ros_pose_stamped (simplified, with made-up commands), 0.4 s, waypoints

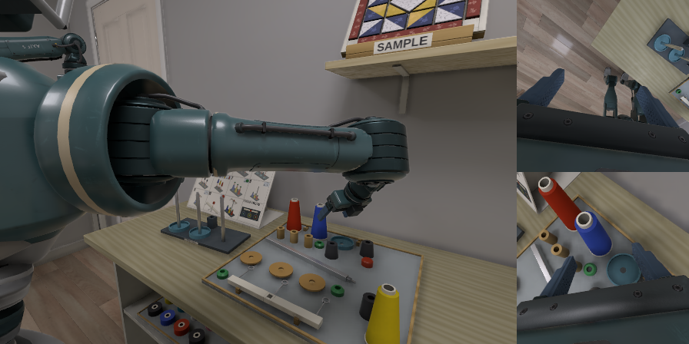R 551 -514 909, 57 35 -74, 51 -86 -2, 84. L 494 308 1231, 0 0 -100, 0 -100 0, 110. Base. Camera -224 -430 1217, 96 20 -22, 20 -98 -1
right_pose: {position: {x: 0.5505, y: -0.5145, z: 0.9094}, orientation: {x: -0.902, y: -0.244, z: -0.342, w: 0.103}}
right_gripper: {position: 0.0845}
left_pose: {position: {x: 0.4941, y: 0.3076, z: 1.2311}, orientation: {x: 1.000, y: 0.000, z: 0.000, w: 0.000}}
left_gripper: {position: 0.1100}
base: {forward: 0.0000, left: 0.0000, turn_left: 0.000}

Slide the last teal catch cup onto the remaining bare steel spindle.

right_pose: {position: {x: 0.5523, y: -0.5434, z: 0.8818}, orientation: {x: -0.891, y: -0.267, z: -0.350, w: 0.111}}
left_pose: {position: {x: 0.4941, y: 0.3078, z: 1.2309}, orientation: {x: 1.000, y: 0.000, z: 0.000, w: 0.000}}
